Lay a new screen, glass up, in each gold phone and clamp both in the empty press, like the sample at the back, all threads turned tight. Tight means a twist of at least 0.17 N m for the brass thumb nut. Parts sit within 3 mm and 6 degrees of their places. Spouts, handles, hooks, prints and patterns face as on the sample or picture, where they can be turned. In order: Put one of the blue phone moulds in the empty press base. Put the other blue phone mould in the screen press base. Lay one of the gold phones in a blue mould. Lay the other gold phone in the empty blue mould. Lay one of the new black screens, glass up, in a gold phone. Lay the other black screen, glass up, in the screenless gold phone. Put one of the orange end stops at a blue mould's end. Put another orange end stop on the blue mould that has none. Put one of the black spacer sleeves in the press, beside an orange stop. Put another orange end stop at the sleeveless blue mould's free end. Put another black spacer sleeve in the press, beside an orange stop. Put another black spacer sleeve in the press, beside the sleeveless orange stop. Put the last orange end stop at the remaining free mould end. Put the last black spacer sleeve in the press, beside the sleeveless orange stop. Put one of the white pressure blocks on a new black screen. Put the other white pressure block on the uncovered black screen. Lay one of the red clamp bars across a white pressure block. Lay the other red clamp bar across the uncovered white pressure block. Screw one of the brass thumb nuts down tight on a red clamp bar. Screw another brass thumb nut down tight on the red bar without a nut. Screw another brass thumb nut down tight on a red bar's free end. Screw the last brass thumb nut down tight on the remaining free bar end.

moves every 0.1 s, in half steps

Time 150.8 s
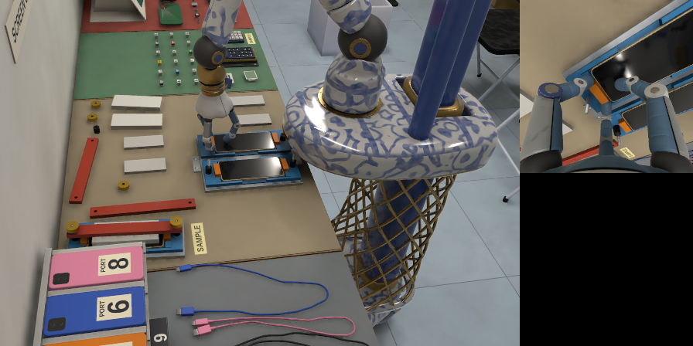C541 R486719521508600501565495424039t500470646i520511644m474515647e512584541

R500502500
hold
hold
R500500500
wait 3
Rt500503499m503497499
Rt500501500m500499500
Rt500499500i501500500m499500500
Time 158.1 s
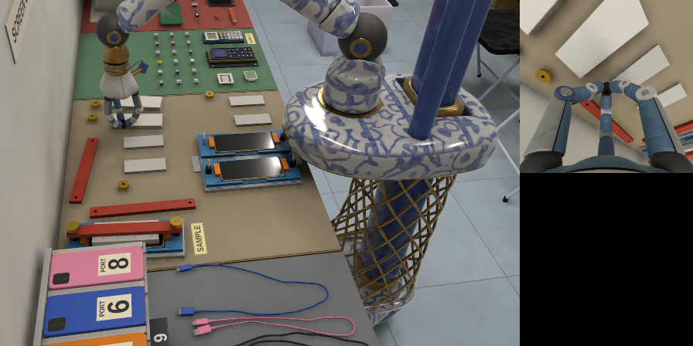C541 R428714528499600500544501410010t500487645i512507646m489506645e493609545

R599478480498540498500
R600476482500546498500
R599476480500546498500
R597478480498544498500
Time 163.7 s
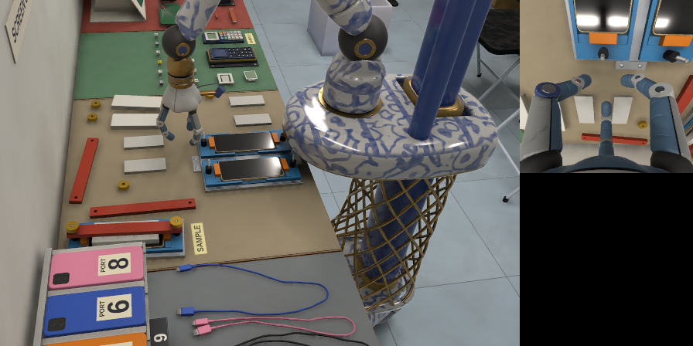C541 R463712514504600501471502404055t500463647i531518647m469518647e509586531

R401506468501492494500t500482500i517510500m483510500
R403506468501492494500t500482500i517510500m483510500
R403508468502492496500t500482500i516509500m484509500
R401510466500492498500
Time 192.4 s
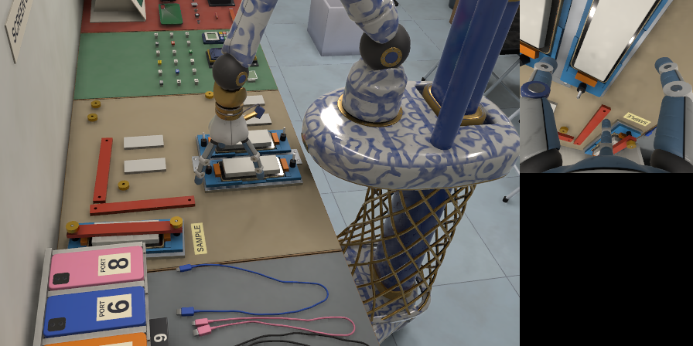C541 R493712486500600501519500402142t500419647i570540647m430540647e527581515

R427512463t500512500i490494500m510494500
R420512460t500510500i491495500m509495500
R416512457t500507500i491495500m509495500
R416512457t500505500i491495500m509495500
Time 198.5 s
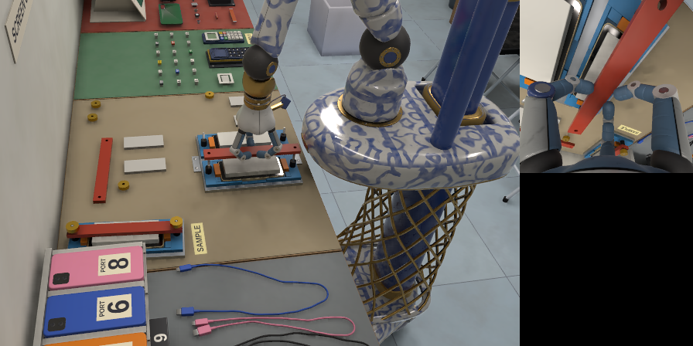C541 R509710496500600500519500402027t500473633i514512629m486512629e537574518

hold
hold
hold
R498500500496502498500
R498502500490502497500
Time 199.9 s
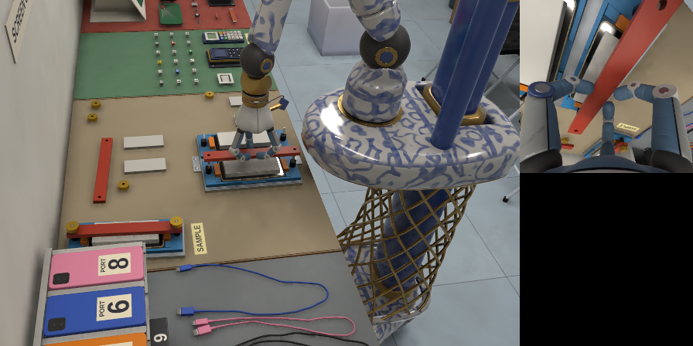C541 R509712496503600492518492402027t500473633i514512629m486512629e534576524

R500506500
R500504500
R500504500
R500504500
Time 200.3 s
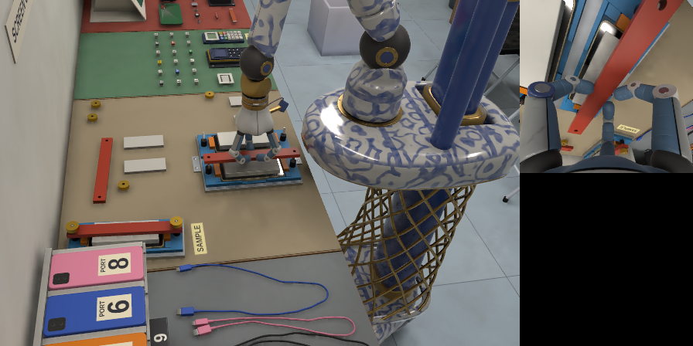C541 R509713496503600492518492402027t500473633i514512629m486512629e533577524

R500506500
R500508500
R500508500
R502508500
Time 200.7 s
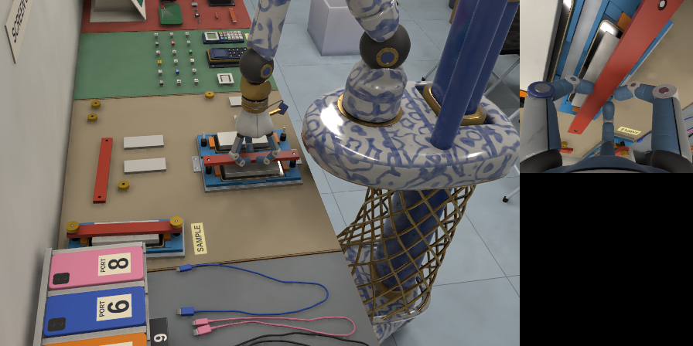C541 R509715496503600492518492402027t500473633i514512629m486512629e531578523

R502508500
R500508502
R500508502
R500506500
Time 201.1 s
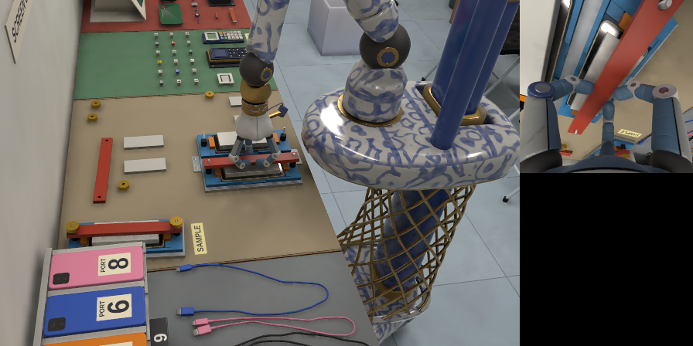C541 R509717496503600492518492402027t500473632i514512629m486512629e529579522

R500506500
hold
R500500500
hold
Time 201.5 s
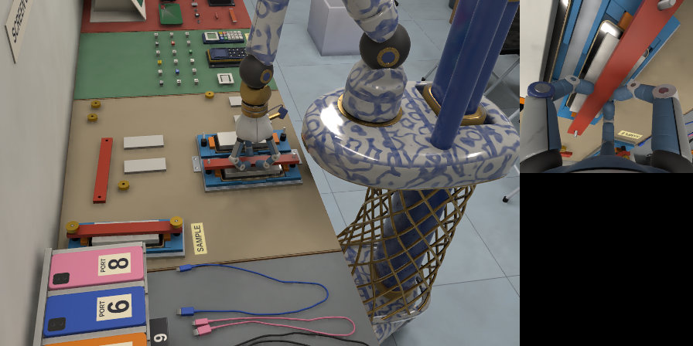C541 R509718496503600492518492402027t500473632i514512629m486512629e528580522

hold
Rt500505498i499497499m501497499
Rt500500499i499500500m501500500
Rt500499500i501500500m499500500
Rt500498500i502501500m498501500
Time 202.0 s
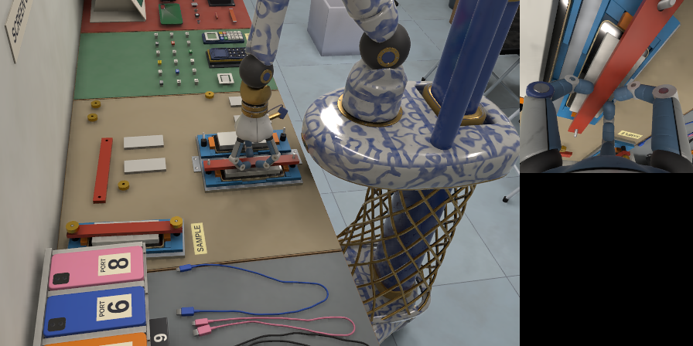C541 R509718496503600492518492402028t500471633i514513629m486513629e529580522

Rt500498500i503501500m497501500
Rt500497500i503502500m497502500
Rt500496500i509503502m491503502
Rt500498500i510502502m491502502
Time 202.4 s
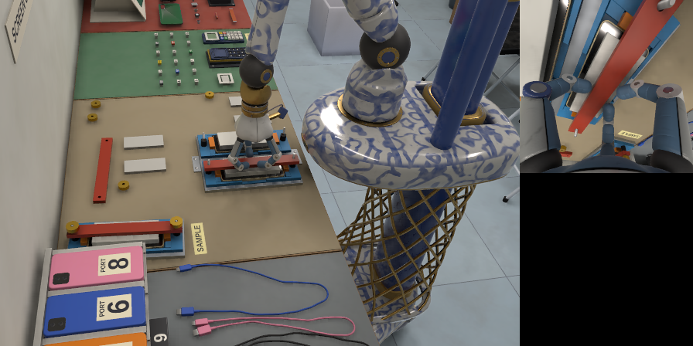C541 R509718496503600492518492402038t500468633i519515630m480515630e529579522

Ri509502503m491502503
Rm495501502
R500494500i503500501m497500501
R500482500
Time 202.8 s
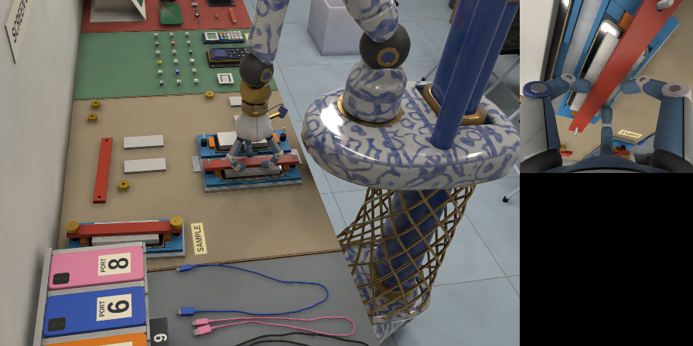C541 R509717496502600492518492402046t500468632i526516632m474516632e529579522

R488476501498494500500t500500501i502500501m498500501
R466478501498484500500m498501501
R438484500500468502500
R414494499500450502500
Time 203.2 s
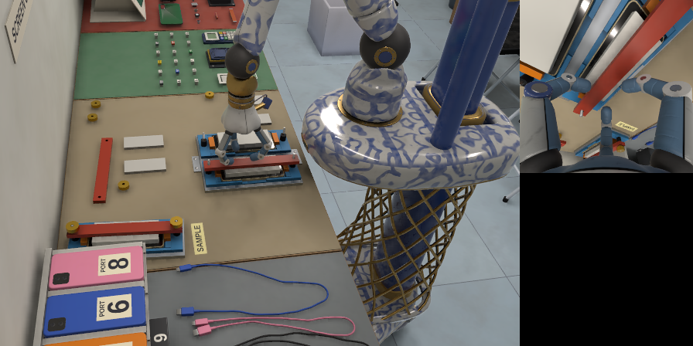C541 R499713496503600492536491407048t500468633i528516633m472516633e529579527

R400502500500438504500
R395506501502436504500
R395508501501434506500
R396508499501434506500
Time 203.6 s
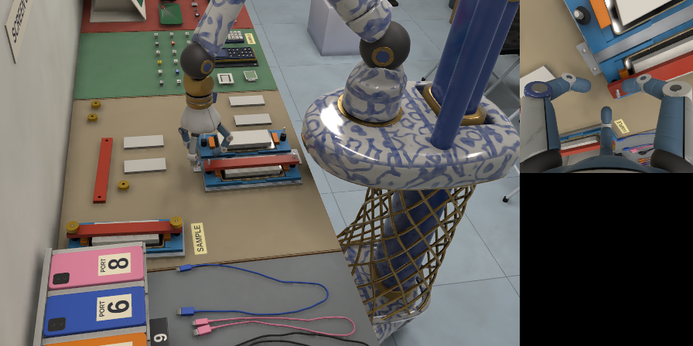C541 R476714496504600494577493436048t500468633i528516633m472516633e518590534

R395508501501434506500
R396510499501436506500
R396510499503436506500
R394510499503434506500
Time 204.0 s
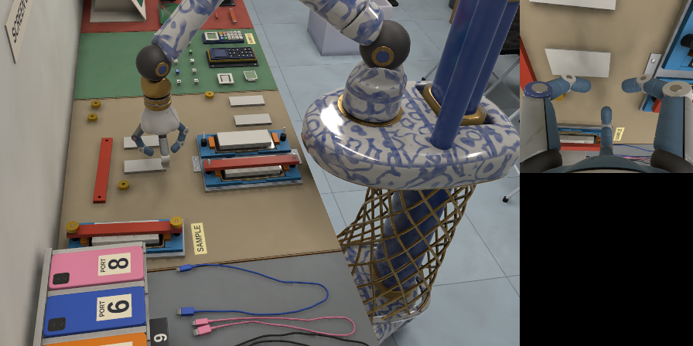C541 R453716496504600498598496481049t500468633i528516633m472516633e507605537

R396510499503440506500
R396510499503450506500
R398510498501468506500
R404514496
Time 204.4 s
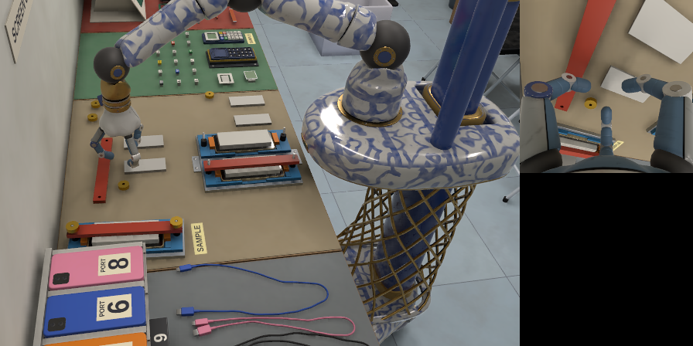C541 R430719495502600499599498512049t500468633i528516633m472516633e498624532

R424518496
R456522498
R480518498
R492508499502500502500
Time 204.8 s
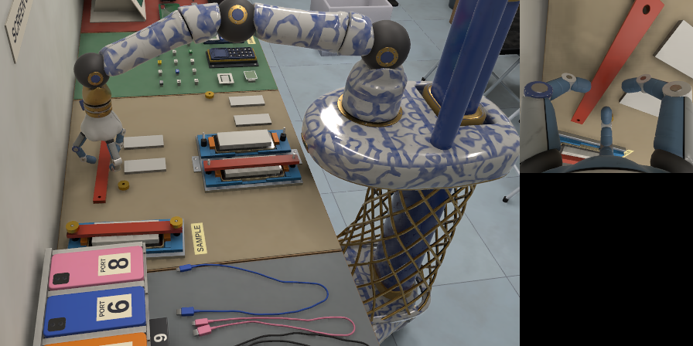C541 R421722495501600499599499512049t500468633i528516633m472516633e495638524

R496502498
hold
hold
hold
R500504498500498502500
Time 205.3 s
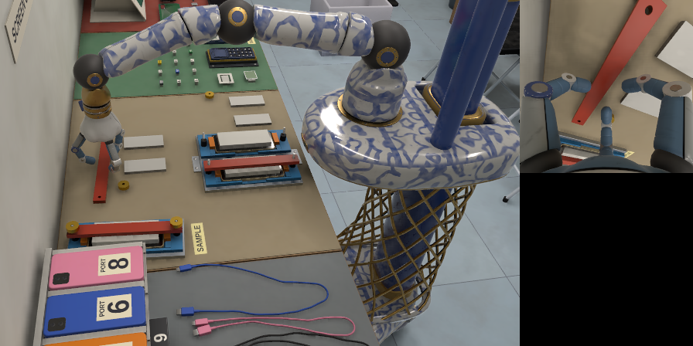C541 R421723495501600500599499512049t500468633i528516633m472516633e494638523

R500510496
R500516498
R500518498
R500516500
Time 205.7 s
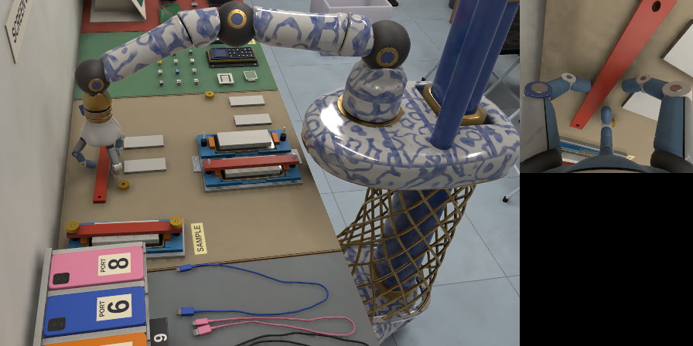C541 R421726494500600500599500513049t500468633i528516633m472516633e494640523

R500514500
R500512500
R500508500
R500504500
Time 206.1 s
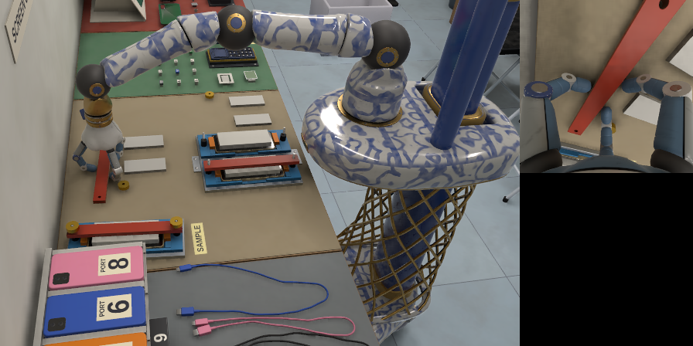C541 R421728494500600500599500513049t500468633i528516633m472516633e494642522

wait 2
Rt500502499i498499500m503498500
Rt500508499i493496500m508495500
Rt500501499i498499499m502498499
Rt500503498i494497497m506497497
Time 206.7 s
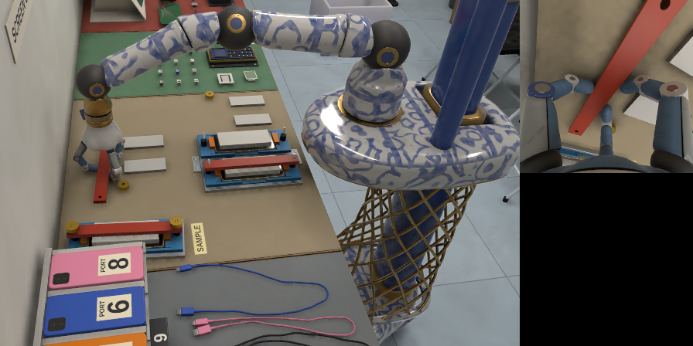C541 R421728494500600500599500513040t500472633i524514633m476514633e494642522

Rt500505497i492495495m508495495
Rt500510496i488493494m512493494
Ri491494496m509494496
Rt500509497i494494498
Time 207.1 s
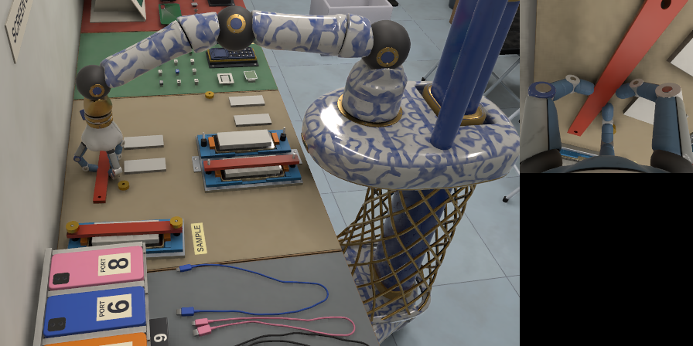C541 R421729494500600500599500513030t500473632i517513629m483512629e494642522

Rt500510496i497494498m503494498
hold
Rt500509496i498494498m501493498
R500498500
R500488500i499493498
R504476502
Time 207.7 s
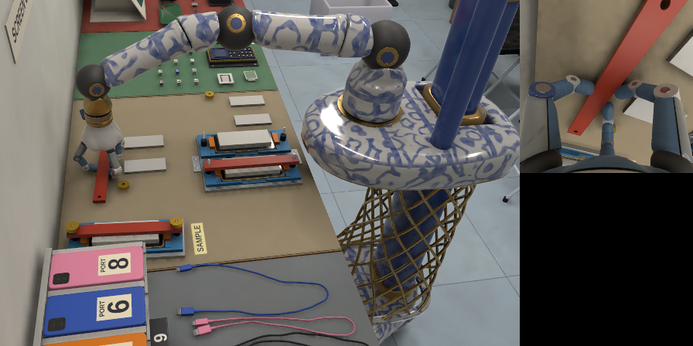C541 R421728494500600500599500513029t500473632i516512630m484512630e494641522

R521466508
R543462514t500509495i500492498m500492498
R568464521
R590468527500504500500
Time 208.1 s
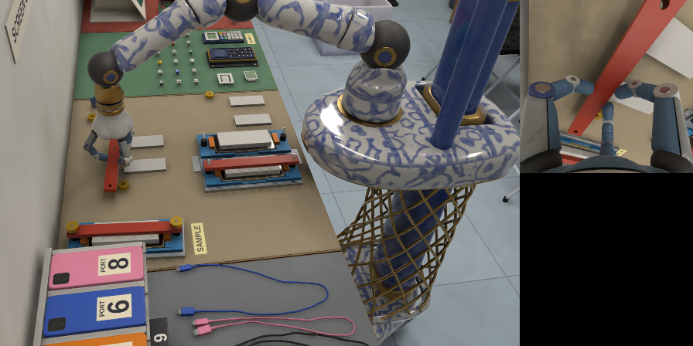C541 R430721497500600500599500513029t500473632i516512630m484512630e497625532

R601472532500526500500
R603474535498550498500
R603476533498562498500t500509496i496495497m504495497
R601476532500566498500
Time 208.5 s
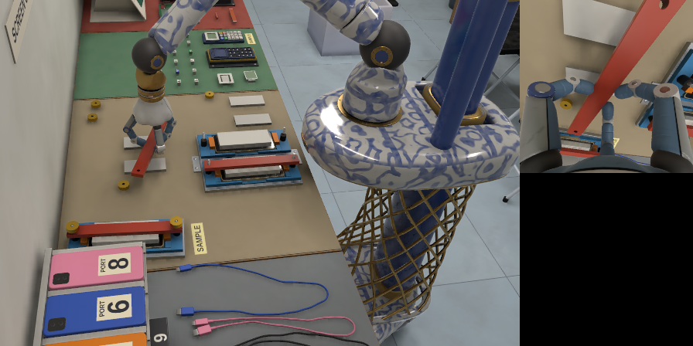C541 R449716504499600500599501487029t500473632i516512630m484512630e508603540

R603476533500568496500
R603476533498570496500
R599478532498568498500
R599478532500568498500
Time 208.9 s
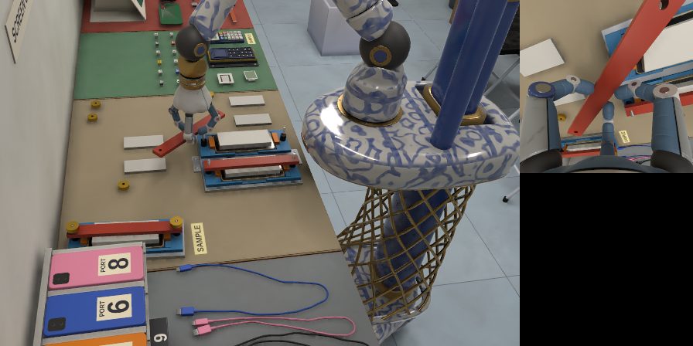C541 R474710513499600500576500435028t500473632i515512630m485512630e523586539

R601478532500568498500
R601480532500566498500
R595488532500564498500
R586500527500558498500
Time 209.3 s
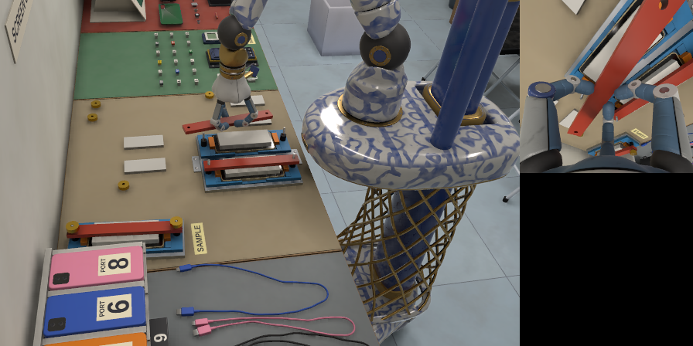C541 R496706520499600500535500406028t500473632i515512630m485512630e537575536

R553516517500536498500
R519526506500514498500
R502520500500504498500
R500506500
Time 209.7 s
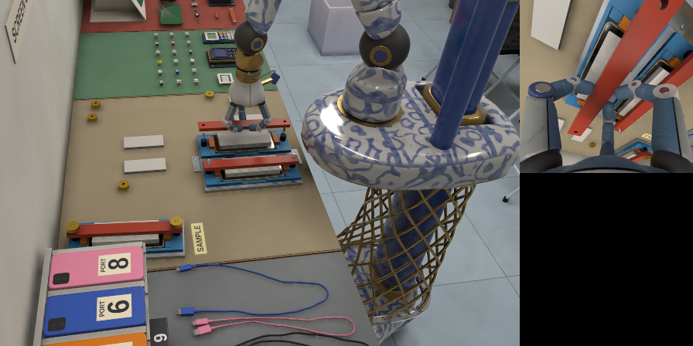C541 R503711522500600500519500402028t500473632i515512630m485512630e537575534

hold
hold
hold
R500502500
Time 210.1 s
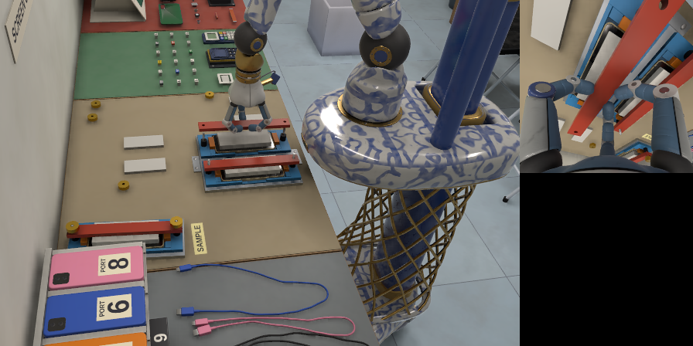C541 R503711522500600500519500402028t500473632i515512630m485512630e537575534

R500506500498500498500
R500508500496500496500
R500510500496500496500
R500508500496500498500
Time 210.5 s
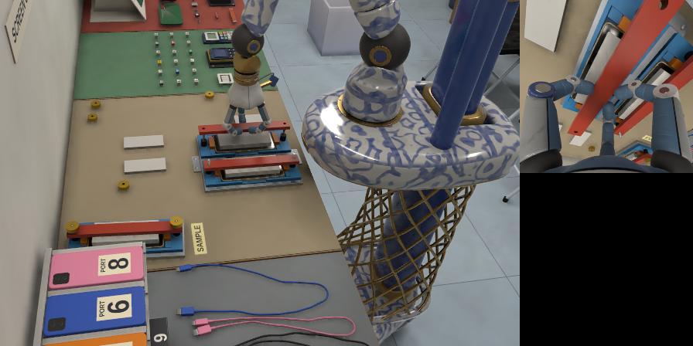C541 R503713522503600498519497402028t500473632i515512630m485512630e535576536

R500506500
R500504500
R500504498
R500504500
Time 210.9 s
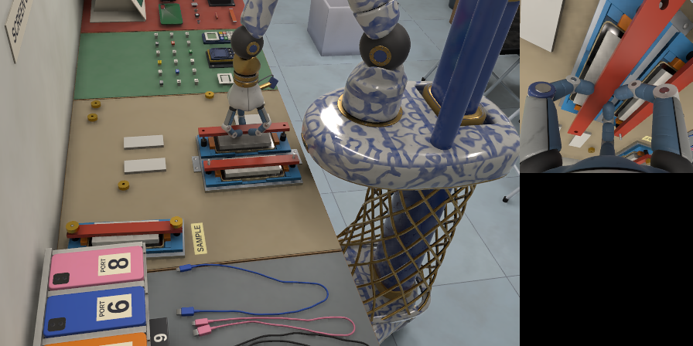C541 R503714522503600497519497402028t500473632i515513630m485513630e534577537

R502506500
R502508500
R500508500
R498508500
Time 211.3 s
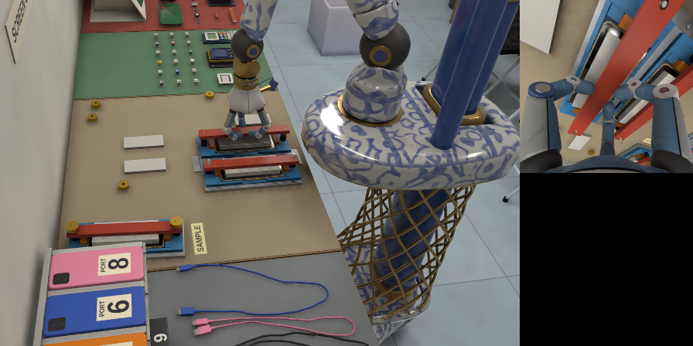C541 R503716522503600497519497402028t500473632i515513630m485513630e532578537

R500508500
R500508500
R500508500
R500506500
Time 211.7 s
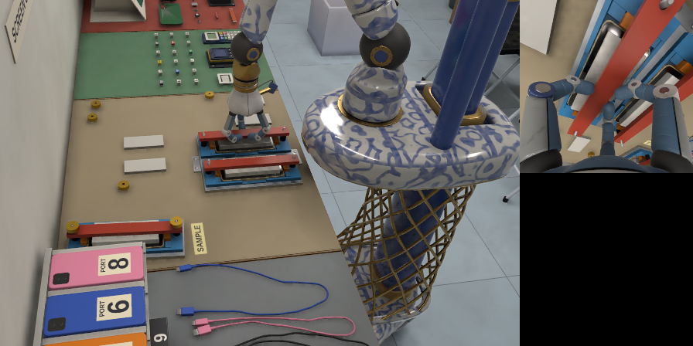C541 R503718522503600497519497402028t500473632i515513630m485513629e530580537

R500498500
R500498500
hold
hold
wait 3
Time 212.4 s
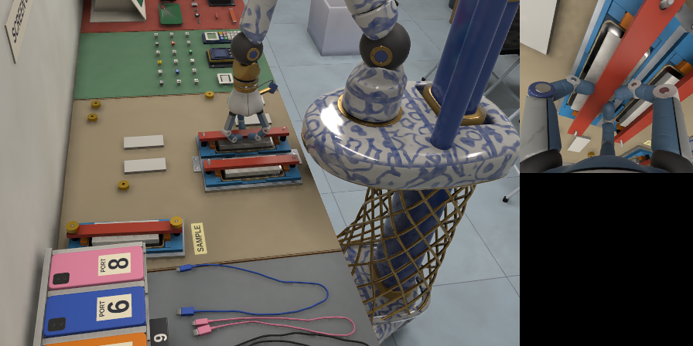C541 R503718522503600497519497402027t500473632i515513630m485513630e530580537

R500502500
R500504500
R498504500
hold
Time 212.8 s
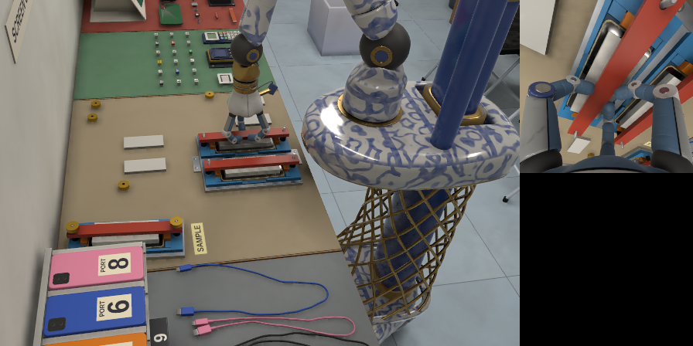C541 R503719522503600497519497402027t500473632i515513630m486513630e529580536

hold
Ri497495497m502495497
Rt500503499i499498499m501498499
Rt500499500i501500500m499500500
R500498500
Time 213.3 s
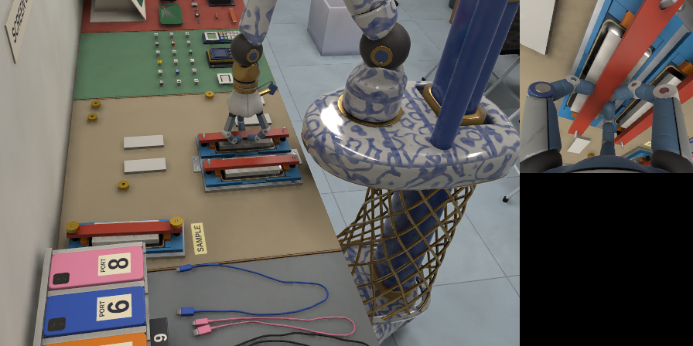C541 R503719522503600497519497402028t500473632i515513630m486513630e529580536

Rt500498499i502501500m498501500
Rt500498499i503501500m497501500
Rt500496500i504502500m496502500
Ri509503502m491503502
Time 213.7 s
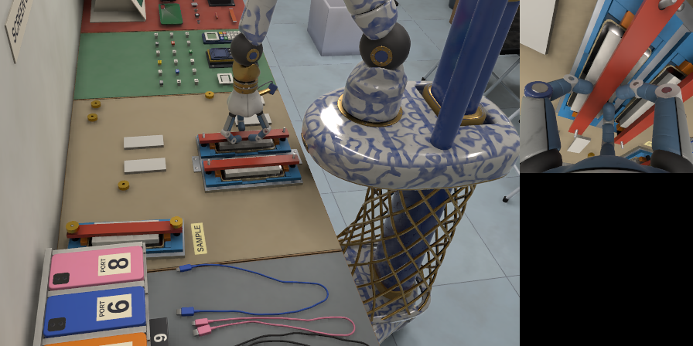C541 R503719522503600497519497402033t500470632i517514630m483514630e529580536

Ri509502502m491502502
Rm492501502
Ri504500501
R500492500t500501500
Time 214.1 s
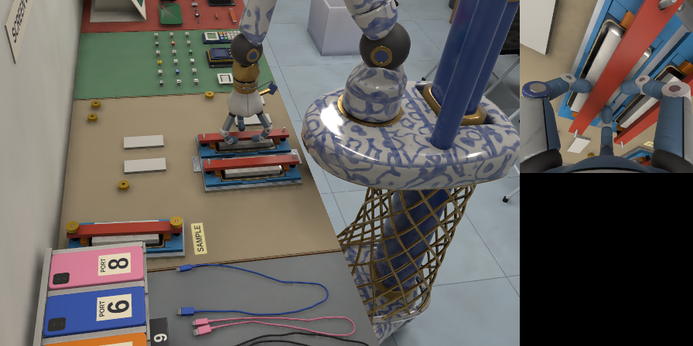C541 R503719522503600497519497402046t500468632i526516632m474516632e529580536

R500482500i500499501m500499501
R492472495500498500500t500505500i496498501m503498501
R481466488500494500500
R456472473500480500500i496498500m504498500
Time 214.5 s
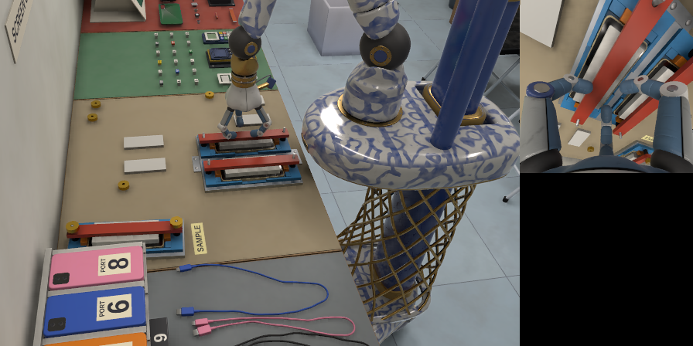C541 R501713521503600498521497402040t500471632i524514633m475514633e534577537

R432486459500464500500i499499499m501499499
R416500451500454502500t500505498i494496497m506497497
R413506449500450502500t500499500i499499500m500499500
R415510447500450502500t500503499i495497498m505497498
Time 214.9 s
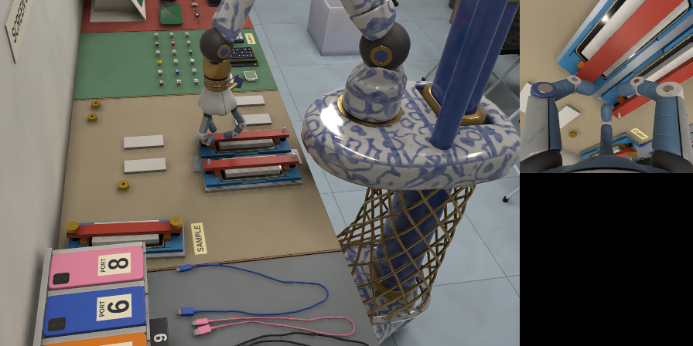C541 R484712511503600498551497414032t500475631i520511631m479512631e525584536

R415512447498450502500t500500501i502501501m498501501
R415512449498450502500m499501501
R413512449500448504500
R413512449500448504500i502501501
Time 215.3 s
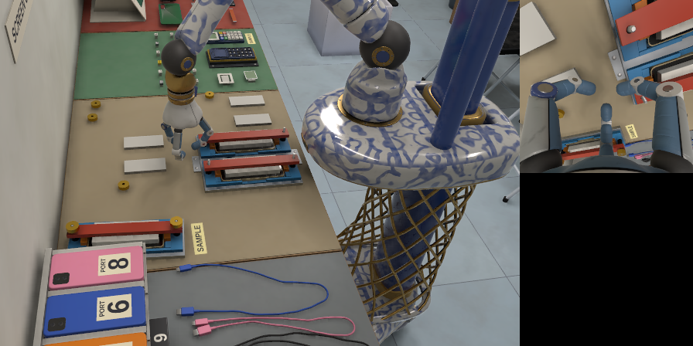C541 R466714499503600499580497440033t500475632i521512632m478512632e512596535

R415510447500450504500
R415512449500450504500
R413514449500450504500
R418514452500452504500
